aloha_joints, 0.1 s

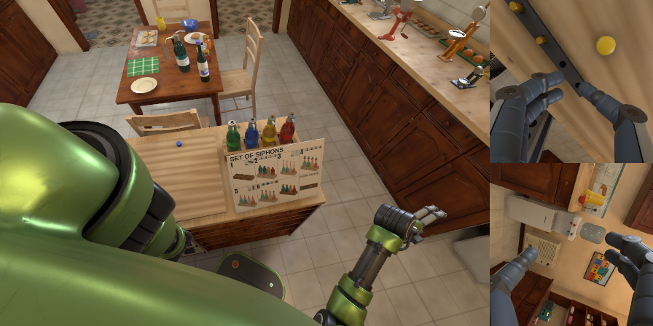R joints 9 -7 121 -34 -92 20, 513 -438 249, 64 -73 -24, 42 7 91, 80, tips 0 -49 145, 12 47 146, -12 48 146. L joints 88 3 106 36 -106 101, 145 612 111, -11 0 -99, 99 -4 -10, 17, tips 0 18 146, 12 -17 147, -12 -17 147. Torso joints 743. Base. Camera 94 32 885, 47 24 -85, 45 -89 0
[1.528, 0.057, 1.851, 0.623, -1.855, 1.769, 0.14, 0.000, 0.018, 0.146, 0.012, -0.017, 0.147, -0.012, -0.017, 0.147, 0.154, -0.114, 2.113, -0.600, -1.604, 0.347, 0.63, 0.000, -0.049, 0.145, 0.012, 0.047, 0.146, -0.012, 0.048, 0.146, 0.743, 0.000, 0.000, 0.000]

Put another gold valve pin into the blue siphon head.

[1.646, 0.130, 1.706, 0.611, -1.837, 1.652, 0.14, 0.000, 0.018, 0.146, 0.012, -0.017, 0.146, -0.012, -0.017, 0.147, 0.153, -0.114, 2.113, -0.600, -1.604, 0.347, 0.64, 0.000, -0.050, 0.145, 0.012, 0.048, 0.146, -0.012, 0.049, 0.146, 0.743, 0.000, 0.000, 0.000]
